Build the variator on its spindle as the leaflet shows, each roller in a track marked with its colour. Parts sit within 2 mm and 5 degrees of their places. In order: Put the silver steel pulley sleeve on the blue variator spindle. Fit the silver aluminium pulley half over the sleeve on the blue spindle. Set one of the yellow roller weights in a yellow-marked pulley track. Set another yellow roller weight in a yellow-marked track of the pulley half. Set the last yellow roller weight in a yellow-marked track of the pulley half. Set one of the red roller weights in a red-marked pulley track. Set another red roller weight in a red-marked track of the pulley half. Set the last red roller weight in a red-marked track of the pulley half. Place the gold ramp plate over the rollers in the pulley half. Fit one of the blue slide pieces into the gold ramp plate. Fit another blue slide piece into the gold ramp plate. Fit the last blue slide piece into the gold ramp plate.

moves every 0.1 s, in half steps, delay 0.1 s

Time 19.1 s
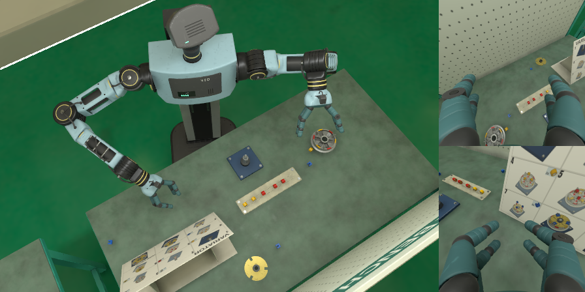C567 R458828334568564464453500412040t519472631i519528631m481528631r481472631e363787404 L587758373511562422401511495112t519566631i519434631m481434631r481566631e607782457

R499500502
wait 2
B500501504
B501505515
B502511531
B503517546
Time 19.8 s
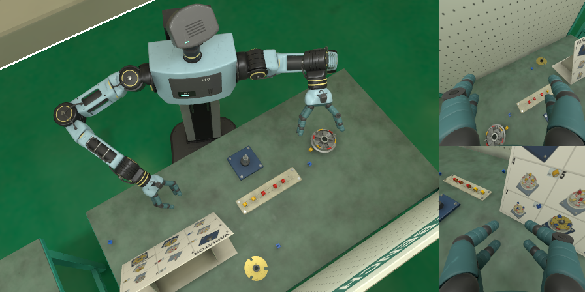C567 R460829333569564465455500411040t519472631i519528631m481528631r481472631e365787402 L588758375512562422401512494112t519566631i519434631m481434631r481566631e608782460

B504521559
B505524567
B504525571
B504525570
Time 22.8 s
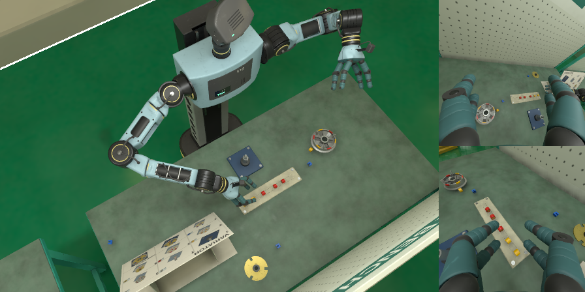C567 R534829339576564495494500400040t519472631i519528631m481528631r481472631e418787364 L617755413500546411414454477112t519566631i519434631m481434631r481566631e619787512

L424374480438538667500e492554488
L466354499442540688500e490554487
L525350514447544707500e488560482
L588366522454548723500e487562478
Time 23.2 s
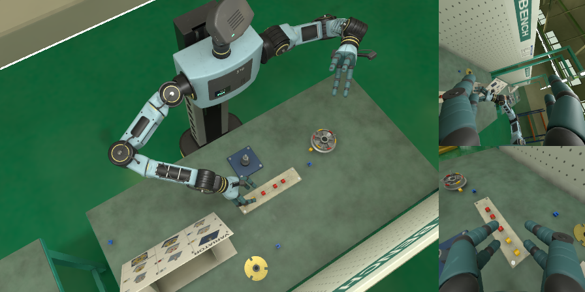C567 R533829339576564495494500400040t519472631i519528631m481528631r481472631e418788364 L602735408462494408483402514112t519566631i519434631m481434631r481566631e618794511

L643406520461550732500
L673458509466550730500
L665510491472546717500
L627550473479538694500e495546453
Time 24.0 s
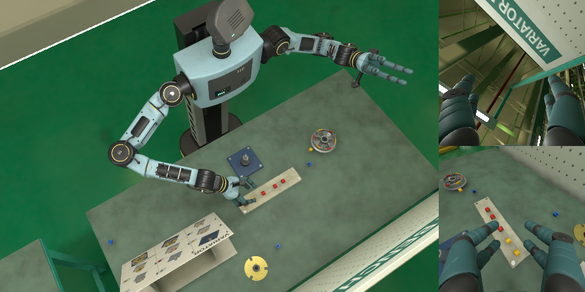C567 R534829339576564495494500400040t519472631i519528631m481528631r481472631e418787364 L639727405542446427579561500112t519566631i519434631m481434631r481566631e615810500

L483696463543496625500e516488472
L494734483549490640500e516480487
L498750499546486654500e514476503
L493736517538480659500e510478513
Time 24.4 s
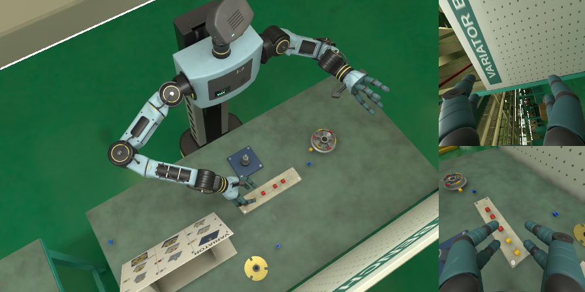C567 R533829339577564495494500400040t519472631i519528631m481528631r481472631e418787364 L638759397561502421515598514112t519566631i519434631m481434631r481566631e617810495

L478700528530476652500e507482516
L465662538526470640500e504486512
L455626542524468624500e504486512
L452596543524468607500e502488512
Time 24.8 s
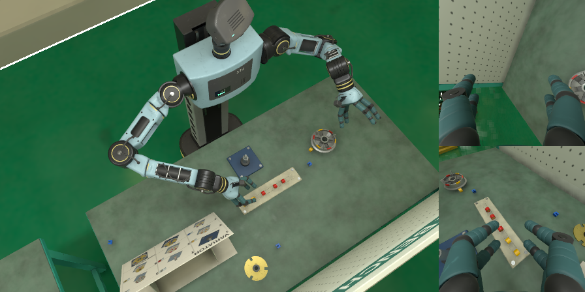C567 R534829339577564495494500400040t519472631i519528631m481528631r481472631e418787364 L635797400539563433434570527112t519566631i519434631m481434631r481566631e617808498

L453570542525472589500e503488510
L457550537522476574500e502490505
L464534531518482557500e502494505
L473522524514486540500e502494505
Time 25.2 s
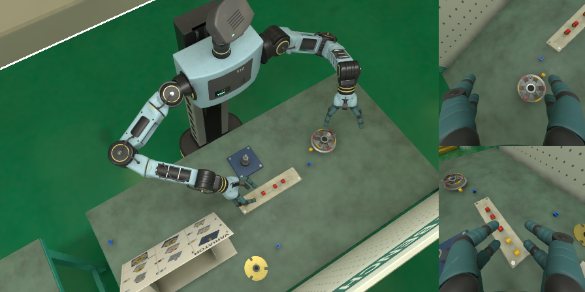C567 R533829339577564495494500400040t519472631i519528631m481528631r481472631e418787364 L626811407507585448404520519112t519566631i519434631m481434631r481566631e617806500

L483512515509492525500
hold
hold
hold
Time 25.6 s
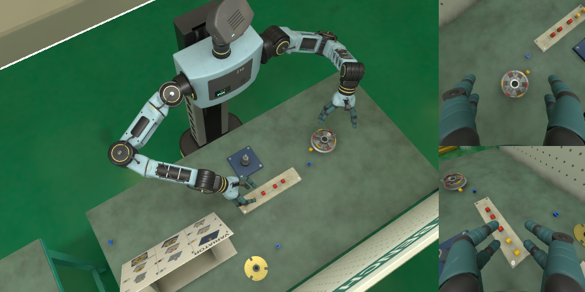C567 R533829339577564495494500400040t519472631i519528631m481528631r481472631e418787364 L623814410494588453401500514112t519566631i519434631m481434631r481566631e618806500

Rt500502500i500499500m500499500r500501500 L497502501
Rt500505500i500490500m500495500r500505500 L496516499
Rt500505500 L493538495
Rt500506500i500495500m500495500r500505500 L489566489
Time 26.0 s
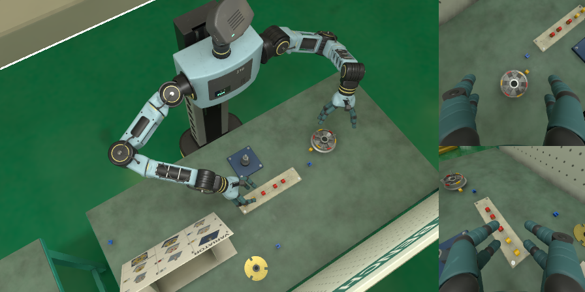C567 R533829339577564495494500400037t519474631i519527631m481527631r481473631e418787364 L623815410494588454401500514112t519566631i519434631m481434631r481566631e617806500

Rt500506500i500496500m500495500r500505500 L486590486
Rm500495500r500505500 L485602483
Rt500502499i500496499m500497499r500503499 L486602486
Rt500508497i500487496m500488496r500513496 L488586491
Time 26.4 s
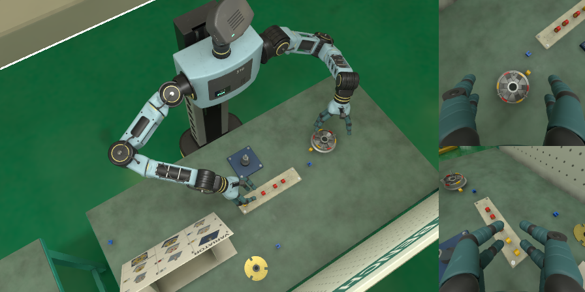C567 R533829339576564495494500400022t519481631i519519631m481521631r481479631e418787364 L621828407493588454401500514112t519566631i519434631m481434631r481566631e614811502

Rt500501500i500500501m500499500r500502500 L493564497
Rt500499501i500502501m500500501r500500501 L496538500
hold
hold
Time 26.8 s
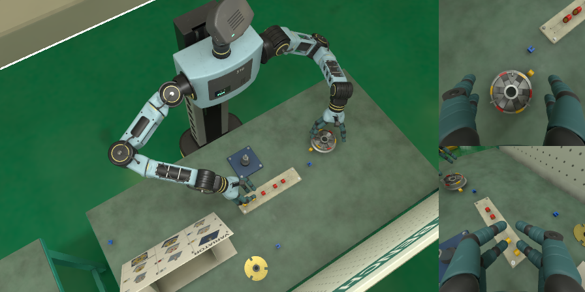C567 R533829339577564495494500400015t519484631i519515630m481516630r481484630e418787364 L620840406493588454401500514112t519566631i519434631m481434631r481566631e611815503

hold
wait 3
L500516500
L501532496
L500550496
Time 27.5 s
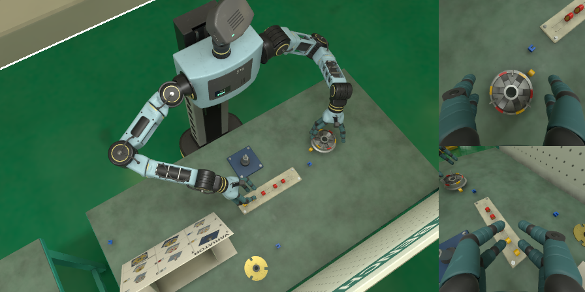C567 R533829339577564495494500400020t519482631i519518631m481518631r481482631e418787364 L620842406494588454401500514112t519566631i519434631m481434631r481566631e610815504

L499554497
L500550500
L499540502
L499524502
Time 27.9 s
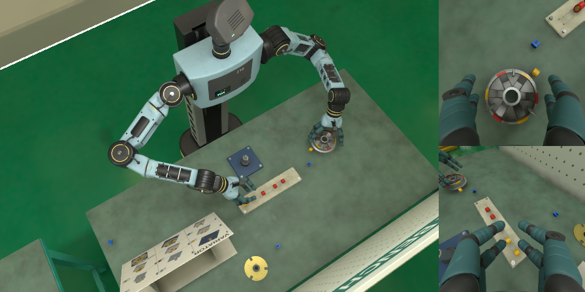C567 R533829339577564495494500400020t519482631i519518631m481518631r481482631e418787364 L620850405493588454401500514112t519566631i519434631m481434631r481566631e608817504

hold
hold
hold
hold
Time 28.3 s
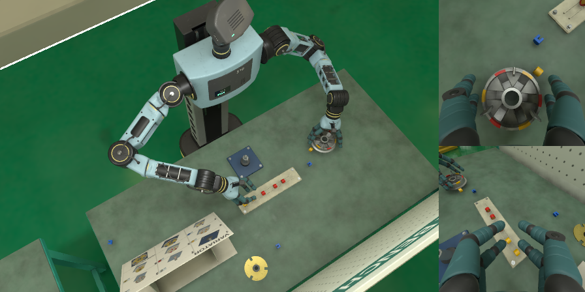C567 R533829339577564495494500400020t519482631i519518631m481518631r481482631e418787364 L620853405494588454401500513112t519566631i519434631m481434631r481566631e607818504

Lt500488500i500512500m500512500r500488500
hold
Lt500489500i500511500m500511500r500489500
Lt500498501i500504501m500504501r500496501
Lt500489502i500518503m500520503r500480503
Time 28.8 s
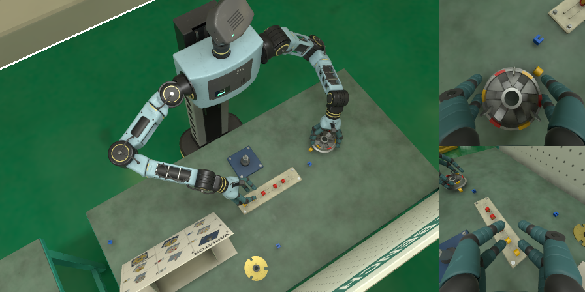C567 R533829339577564495494500400020t519482631i519518631m481518631r481482631e418787364 L620853405494588454401500514092t519554631i519445631m481443631r481557631e607818504

Lt500477501i500537500m500539500r500461500
Lt500467498i500551492m500554493r500446493
Lt500474497i500542491m500554493r500446493
Lt500515498i500483497m500505499r500493499
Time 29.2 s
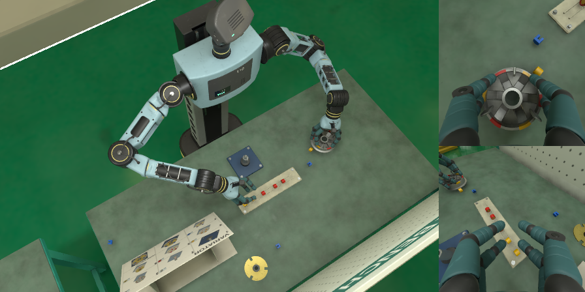C567 R533829339577564495494500400020t519482631i519518631m481518631r481482631e418787364 L620853405494588454401500514052t519535633i519467634m481446632r481555632e607818504

Lt499520497i500477495m500503498r500495498
Lt499523496i500474494
Lt500510498i500485497m500506499r500493499
Lt500500501i500497500m500507500r500492501
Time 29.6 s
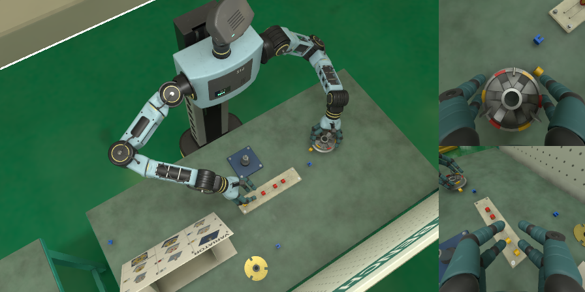C567 R534829339576564495494500400020t519482631i519518631m481518631r481482631e418787364 L620854405494588454401500514091t518555630i519447630m481444630r481556630e607818504

Lt500496501i500503501m500508501r500491501
Lt500497501m500509501r500490501
Li500502501m500510502r500490502
Lm500511502r500489502
Lr500488502
L497494501m500512502
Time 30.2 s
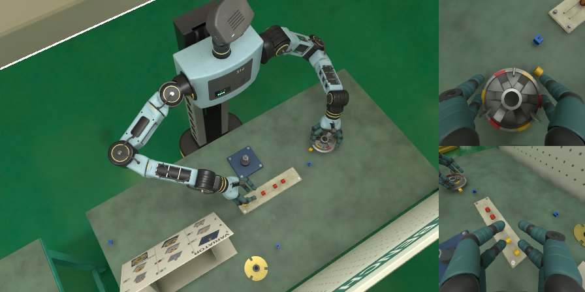C567 R534829339577564495494500400020t519482631i519518631m481518631r481482631e418787364 L620853405494588453401500513088t518552631i519448631m481444630r481555630e607818504

L492474499m500513502r500487502
L480452496m500514502r500486502
L445436487500504500500m500515502
L406434476500508500500m500516502r500485502
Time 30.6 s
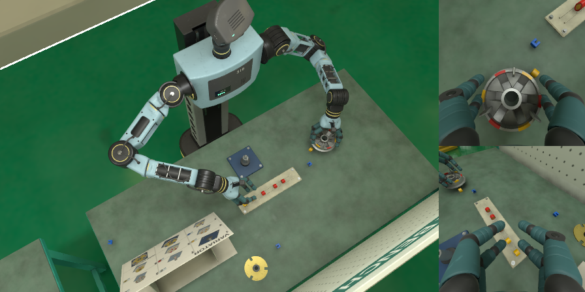C567 R534829339576564495494500400020t519482631i519518631m481518631r481482631e418787364 L618849404494588453401500513087t518552631i519448631m481444630r481555630e608818504

L373440467500512500500r500484502
L356448462500514500500m500517503r500484503
L348454459499514502500m500518502r500483502
L345458457499514502500m500519502r500482502
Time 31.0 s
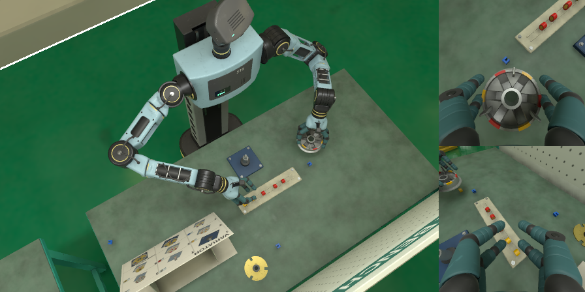C567 R533829339576564495494500400020t519482631i519518631m481518631r481482631e418787364 L598840399491589454402500520087t518552631i519448631m481445631r481555631e610819496

L342460459499514502500m500519502
L342460459499516502500m500520502r500481502
L342460459499516502500m500521502r500480502
L344460459499516502500r500479502e460508363
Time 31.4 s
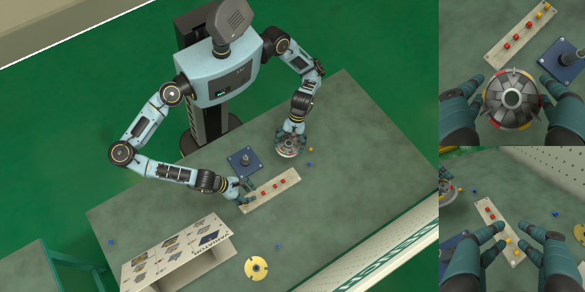C567 R533829339576564495494500400020t519482631i519518631m481518631r481482631e418787364 L572834391487589455404500527087t518552631i519448631m481445631r481555631e607825478

L346462460499514502500m500522501e468486364
L351466462499514502500r500478501e471468368
L360472463499514502500m500523501r500477501e469460378
L373480469499514502500r500476501e465460393
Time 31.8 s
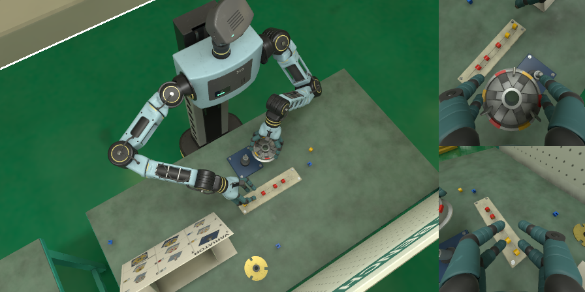C567 R533829339576564495494500400020t519482631i519518631m481518631r481482631e418787364 L547828384484589456406500535087t518552631i519448631m481445631r481555631e600825455

L404494477m500524501e468474429
L439508486499506502500m500525500r500475500
L470512494499504502500
L489508500m500526500r500474500
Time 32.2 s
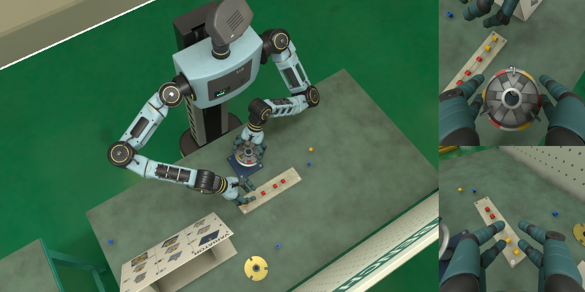C567 R533829339577564495494500400020t519482631i519518631m481518631r481482631e418787364 L531828380482588457408501539087t518552631i519448631m481445631r481555631e595820441

Lr500473500
Lm500527500
Lr500472500
Lm500528500
Lm500529499r500471500
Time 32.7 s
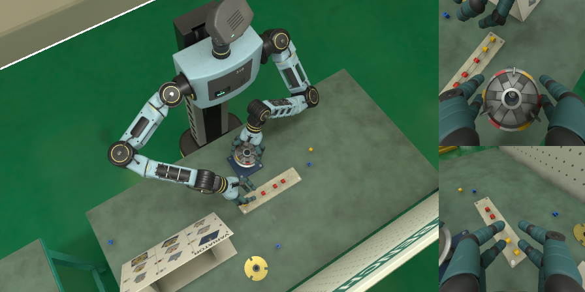C567 R533829339577564495494500400020t519482631i519518631m481518631r481482631e418787364 L530829380481588457408500540087t518552631i519448631m481445630r481555631e594820441

hold
Lm500530499r500470499
Lr500469499
Lm500531499
Lm500532499r500468499
L499506504t500504500i500497500m500528501r500472501
L496526505
L495540507t500503500i500497500
L498544506m500528502
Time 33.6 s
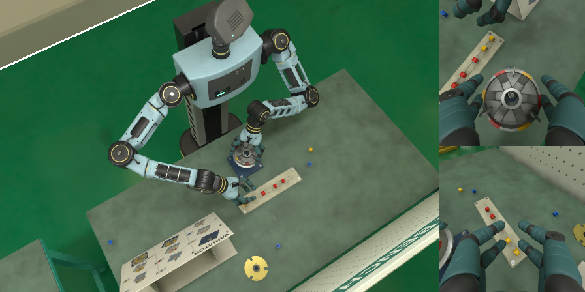C567 R533829339577564495494500400020t519482631i519518631m481518631r481482631e418787364 L530832380481588457408500540093t518555631i519446631m481445630r481555631e594821442

L500542506r500472502
L502544505r500473502
L502546505
L502546505
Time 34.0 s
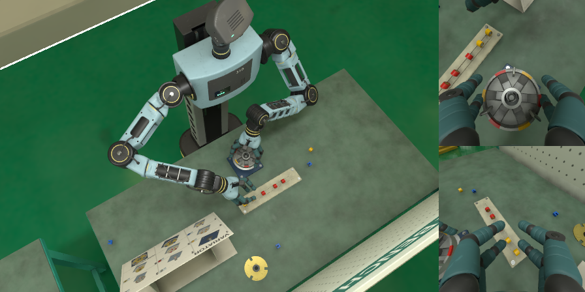C567 R533829339577564495494500400020t519482631i519518631m481518631r481482631e418787364 L530839380481588457408500540094t518555631i519445631m481445631r481555631e595824446

L500536504
hold
hold
Lr500473501
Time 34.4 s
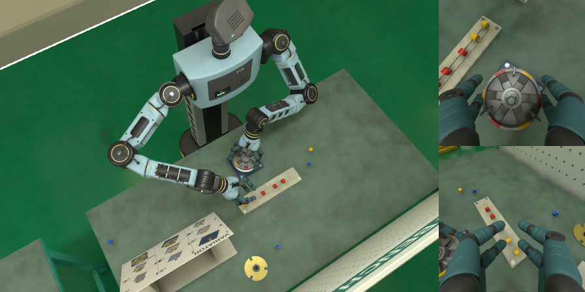C567 R533829339577564495494500400020t519482631i519518631m481518631r481482631e418787364 L530845380481588457408500540094t518555631i519445631m481445631r481555631e595826449

L501498503
hold
hold
Lm500527501
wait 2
Lt500509500i500491500m500517505r500483505
Lm500516506r500485505
Lm500514506r500486505
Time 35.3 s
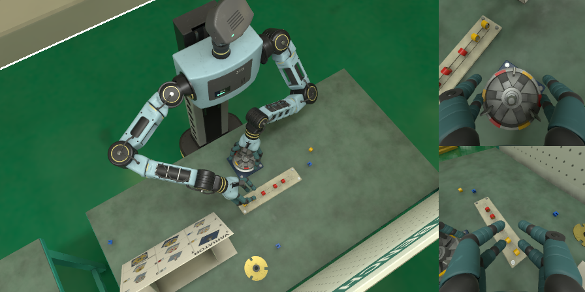C567 R533829339577564495494500400020t519482631i519518631m481518631r481482631e418787364 L530845380481588457408500540102t518560631i519441631m481445632r481555632e595826449

Lm500513504r500488504
Lm500510503r500489503
Lm500508502r500491503
Lm500506502r500492502
Lm500505501r500494502
Lm500503500r500495501
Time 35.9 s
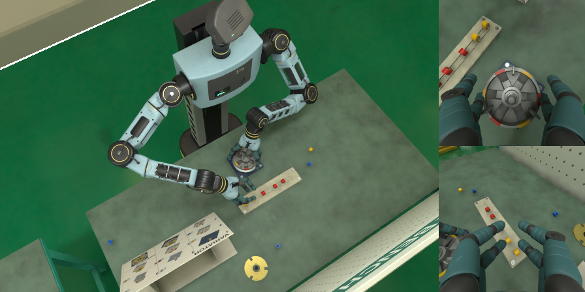C567 R533829339577564495494500400020t519482631i519518631m481518631r481482631e418787364 L530845381481588457408500540112t518564631i519436631m481444635r481557634e595825449

Lm500502500r500497500
Lm500501499r500498500
Lm500500499r500499499
R501500503499498502500 L499496502m500499499r500501499
R505506504500488506500 L499476502m500497499r500502499
R511514504499476513500 L502452501m500494498r500503499e501484477
R519524507499458519500 L512436498m500494498r500505498e505476472
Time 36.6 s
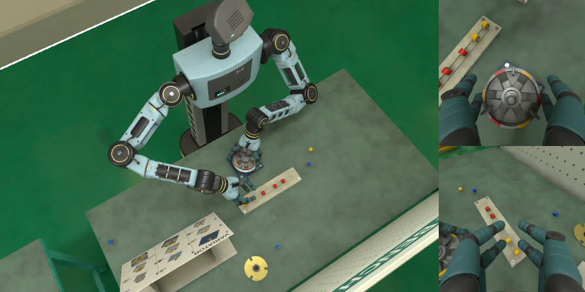C567 R533829339576565496496500400020t519482631i519518631m481518631r481482631e419788364 L530844380481588457408500540112t518564631i519436631m481442633r481558633e595825449

R526532510498444527500 L526436493r500505498
R530538512496432531500 L561446483
R531544514491428533500 L592460479497500501500
R530546516487430532500 L618472491495498502500
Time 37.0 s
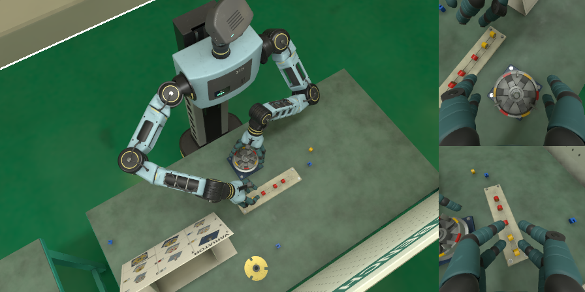C567 R536835340565575516524500403020t519482631i519518631m481518631r481482631e429791358 L533834379481588457408500540112t518564631i519436631m481437631r481563631e597822445

R526548517486436529500 L629480511490500503500r500501500
R518550514489454522500 L627486531488500504500
R509548510493472512500 L623490543487500506500
R504536506 L614494550487500506500
